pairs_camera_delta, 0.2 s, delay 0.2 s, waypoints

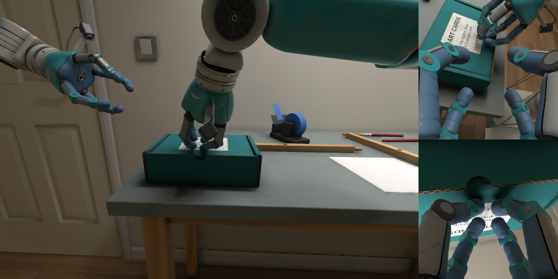R -20 3 343, -22 69 69, -65 -63 42, 15, tips 0 -14 123, 13 0 123, 0 14 123, -14 0 123. L -177 -87 336, 91 42 1, 32 -67 -67, 53, tips 0 33 123, 32 0 123, 0 -33 123, -35 0 123. Base. Head 0 16. Camera 979, 0 -96 -28

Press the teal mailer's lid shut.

R: position x=+0 y=+5 z=+1 rotation rx=+0.0 ry=+0.1 rz=-0.1 grip=+4 thumb thumb_x=+0 thumb_y=-4 thumb_z=+2 index index_x=+1 index_y=+0 index_z=+1 middle middle_x=+0 middle_y=+0 middle_z=+0 ring ring_x=+0 ring_y=+0 ring_z=+0 | L: position x=-3 y=-6 z=-3 rotation rx=-0.4 ry=+0.0 rz=-0.2 grip=+48 thumb thumb_x=+0 thumb_y=+24 thumb_z=+0 index index_x=+24 index_y=+0 index_z=+0 middle middle_x=+0 middle_y=-24 middle_z=+0 ring ring_x=-21 ring_y=+0 ring_z=+0 | base forward=+0 left=+0 turn_left=+0.1 | head pan=-0.2 tilt=+0.2
